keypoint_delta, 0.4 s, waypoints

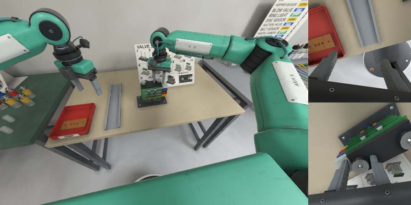R 26 344 489, 0 100 0, -98 0 18, 39. L -261 272 322, 0 100 0, 96 0 -28, 80. Base. Camera 498, 0 73 68, 100 0 0

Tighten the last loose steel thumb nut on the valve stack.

R500500501490501544511500454 L500500500 B500500500
